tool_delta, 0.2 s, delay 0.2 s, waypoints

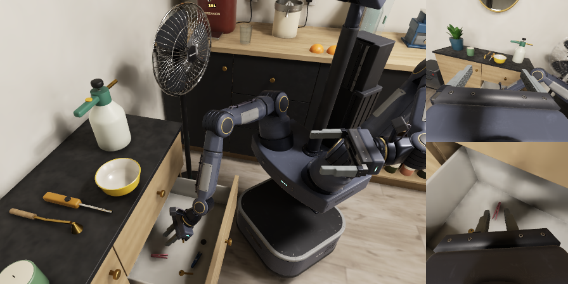R -188 994 578, -67 71 -21, -33 -3 94, 32. L 256 431 479, -99 7 8, 7 -5 100, 110. Camera 1110, 0 64 77, 100 0 0

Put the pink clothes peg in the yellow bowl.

R482494558487501517500 L500501500500500500500
